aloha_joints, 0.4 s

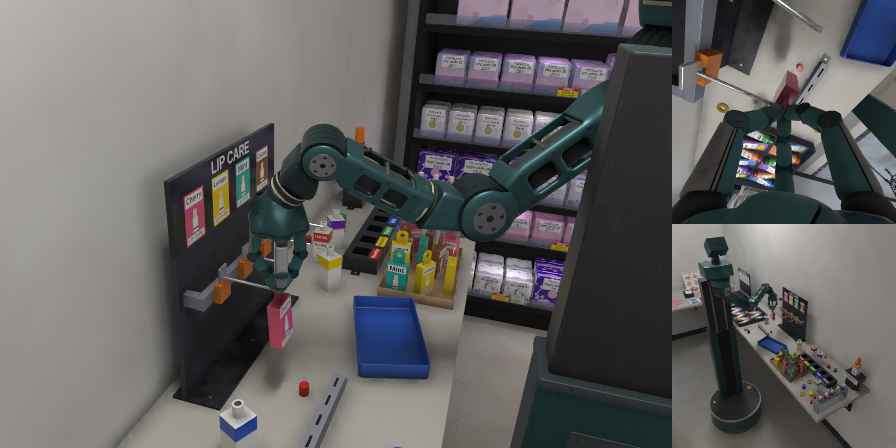R joints -114 43 74 -17 -81 -156, -124 531 247, 1 -1 -100, -5 -100 1, 1, tips 0 -9 152, 7 4 151, -7 4 151. Torso joints 832. Base. Camera -856 243 708, 88 24 -41, 28 -96 5
[-1.995, 0.749, 1.294, -0.304, -1.419, -2.719, 0.01, 0.000, -0.009, 0.152, 0.007, 0.004, 0.151, -0.007, 0.004, 0.151, 0.832, 0.000, 0.000, 0.000]

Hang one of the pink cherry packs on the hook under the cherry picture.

[-1.979, 0.805, 1.181, -0.299, -1.358, -2.716, 0.00, 0.000, 0.001, 0.147, 0.004, -0.003, 0.148, -0.005, -0.003, 0.148, 0.832, 0.000, 0.000, 0.000]
